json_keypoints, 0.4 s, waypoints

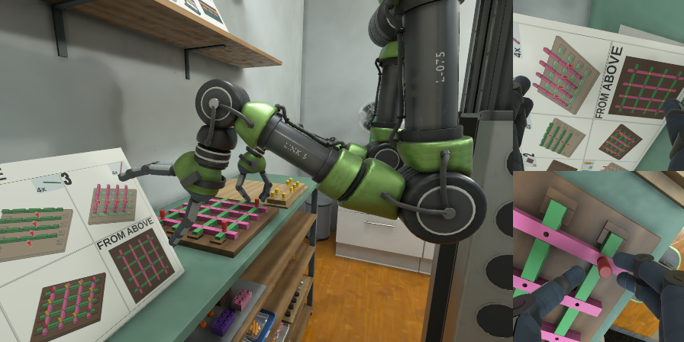R 452 -116 68, -4 -9 -100, -82 -56 8, 29, tips 0 -22 146, 12 23 146, -12 26 147. L 471 302 167, 81 17 -56, -55 -12 -83, 126, tips 0 75 145, 12 -74 147, -12 -74 147. Base. Camera 100 659 336, 40 -89 -21, -91 -41 0
{"right": {"points": [457.5, -105.7, 187.0, 472.8, -102.5, 65.5, 432.2, -130.1, 69.7], "thumb": [0.0, -22.1, 145.6], "index": [11.5, 22.9, 146.4], "middle": [-11.5, 25.5, 146.8]}, "left": {"points": [373.8, 281.5, 234.3, 430.6, 293.3, 106.3, 511.2, 310.3, 227.0], "thumb": [0.0, 75.2, 145.4], "index": [11.5, -74.1, 146.5], "middle": [-11.5, -74.1, 146.5]}, "base": [0.0, 0.0, 0.000]}

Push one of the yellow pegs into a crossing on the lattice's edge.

{"right": {"points": [445.5, -254.7, 198.1, 462.1, -238.9, 78.0, 428.4, -271.2, 78.2], "thumb": [0.0, -22.7, 145.2], "index": [11.5, 21.7, 147.2], "middle": [-11.5, 21.6, 146.9]}, "left": {"points": [374.3, 281.3, 234.2, 431.0, 293.1, 106.2, 511.6, 310.2, 226.8]}, "base": [0.0, -0.2, 0.000]}
